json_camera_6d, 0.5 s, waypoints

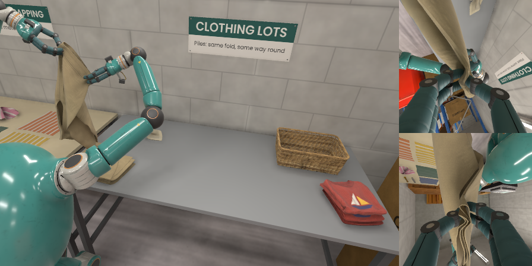R -479 -238 1011, -90 44 -4, 29 52 -81, 0, tips 0 -8 147, 12 8 148, -12 8 148. L -562 -341 940, 75 48 46, 22 -83 51, 0, tips 0 5 145, 12 -11 147, -12 -11 146. Base. Camera 828, 4 -85 -52
{"right": {"position": [-0.479, -0.238, 1.011], "rotation": [0.331, 0.737, 0.590, 0.291, 0.515, -0.806], "gripper": 0.000, "thumb": [0.000, -0.008, 0.147], "index": [0.012, 0.008, 0.148], "middle": [-0.012, 0.008, 0.148]}, "left": {"position": [-0.562, -0.341, 0.940], "rotation": [-0.624, 0.283, 0.728, 0.220, -0.831, 0.511], "gripper": 0.000, "thumb": [0.000, 0.005, 0.145], "index": [0.012, -0.011, 0.147], "middle": [-0.012, -0.011, 0.146]}, "base": [0.000, 0.000, 0.000]}

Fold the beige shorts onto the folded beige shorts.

{"right": {"position": [-0.447, -0.262, 1.018], "rotation": [0.514, 0.666, 0.541, 0.096, 0.582, -0.808], "gripper": 0.000, "thumb": [0.000, 0.021, 0.128], "index": [0.012, -0.015, 0.135], "middle": [-0.012, -0.015, 0.135]}, "left": {"position": [-0.557, -0.356, 0.972], "rotation": [-0.578, 0.312, 0.754, 0.247, -0.814, 0.526], "gripper": 0.000, "thumb": [0.000, -0.019, 0.130], "index": [0.012, 0.012, 0.136], "middle": [-0.012, 0.008, 0.137]}, "base": [0.000, 0.000, 0.000]}
